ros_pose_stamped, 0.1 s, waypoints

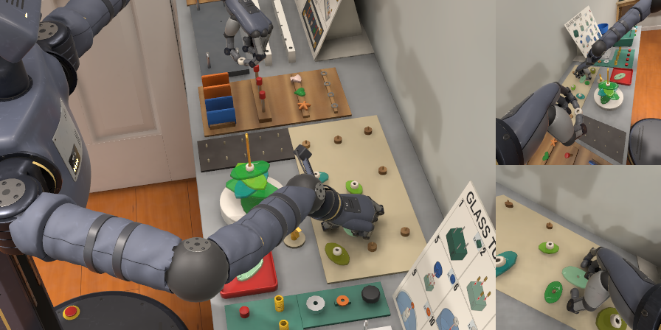R 644 -78 823, -2 26 -97, 100 10 0, 30, tips 16 16 107, 16 78 108, 6 43 74, -10 40 66, -21 39 60. L 460 179 1056, -23 -25 -94, -74 67 0, 4, tips 18 -33 106, 19 -60 108, 7 -44 67, -10 -41 60, -21 -41 54. Camera 459 -1107 2012, -1 72 -69, 99 -7 -8
right_pose: {position: {x: 0.6437, y: -0.0784, z: 0.8235}, orientation: {x: -0.666, y: -0.734, z: -0.089, w: 0.098}}
right_gripper: {position: 0.0297}
right_thumb: {thumb_x: 0.0163, thumb_y: 0.0156, thumb_z: 0.1072}
right_index: {index_x: 0.0159, index_y: 0.0776, index_z: 0.1076}
right_middle: {middle_x: 0.0063, middle_y: 0.0432, middle_z: 0.0744}
right_ring: {ring_x: -0.0098, ring_y: 0.0402, ring_z: 0.0659}
right_little: {little_x: -0.0210, little_y: 0.0395, little_z: 0.0595}
left_pose: {position: {x: 0.4600, y: 0.1795, z: 1.0560}, orientation: {x: 0.398, y: -0.901, z: 0.069, w: 0.159}}
left_gripper: {position: 0.0040}
left_thumb: {thumb_x: 0.0180, thumb_y: -0.0325, thumb_z: 0.1061}
left_index: {index_x: 0.0186, index_y: -0.0596, index_z: 0.1077}
left_middle: {middle_x: 0.0068, middle_y: -0.0435, middle_z: 0.0674}
left_ring: {ring_x: -0.0102, ring_y: -0.0409, ring_z: 0.0604}
left_little: {little_x: -0.0212, little_y: -0.0407, little_z: 0.0542}

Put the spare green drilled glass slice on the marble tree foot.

right_pose: {position: {x: 0.6437, y: -0.0787, z: 0.8232}, orientation: {x: -0.663, y: -0.737, z: -0.086, w: 0.095}}
right_gripper: {position: 0.0236}
right_thumb: {thumb_x: 0.0168, thumb_y: 0.0226, thumb_z: 0.1062}
right_index: {index_x: 0.0174, index_y: 0.0696, index_z: 0.1076}
right_middle: {middle_x: 0.0063, middle_y: 0.0432, middle_z: 0.0745}
right_ring: {ring_x: -0.0098, ring_y: 0.0411, ring_z: 0.0654}
right_little: {little_x: -0.0215, little_y: 0.0395, little_z: 0.0590}
left_pose: {position: {x: 0.4606, y: 0.1792, z: 1.0563}, orientation: {x: 0.397, y: -0.901, z: 0.065, w: 0.163}}
left_gripper: {position: 0.0023}
left_thumb: {thumb_x: 0.0178, thumb_y: -0.0334, thumb_z: 0.1053}
left_index: {index_x: 0.0191, index_y: -0.0557, index_z: 0.1062}
left_middle: {middle_x: 0.0068, middle_y: -0.0435, middle_z: 0.0675}
left_ring: {ring_x: -0.0103, ring_y: -0.0413, ring_z: 0.0600}
left_little: {little_x: -0.0208, little_y: -0.0409, little_z: 0.0536}
